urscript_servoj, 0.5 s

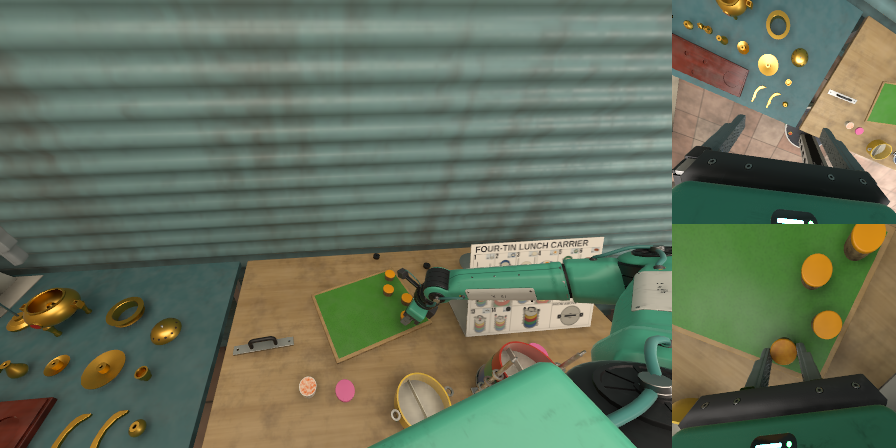R joints 51 71 -93 108 -122 45 15, 454 -393 40, 18 12 -98, 55 -84 0, 37. L joints -27 131 26 100 125 -77 25, 548 403 502, 0 0 -100, 0 -100 0, 110. Torso joints 787. Base. Head -20 40. Camera 135 -29 787, 72 -26 -65, -34 -94 0
servoj([0.8850, 1.2422, -1.6153, 1.8837, -2.1227, 0.7838, 0.2541]) # right
rq_move(170) # right
servoj([-0.4683, 2.2933, 0.4526, 1.7504, 2.1820, -1.3508, 0.4438]) # left
rq_move(0) # left
set_torso([0.787])
set_base([0.000, 0.000, 0.0000])
set_head([-0.3485, 0.6995])

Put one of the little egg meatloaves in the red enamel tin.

servoj([0.9200, 1.3620, -1.5782, 2.0194, -2.0742, 0.8460, 0.2295]) # right
rq_move(190) # right
servoj([-0.4663, 2.2922, 0.4520, 1.7524, 2.1813, -1.3509, 0.4448]) # left
set_base([0.000, 0.000, 0.0002])
set_head([-0.3469, 0.7001])
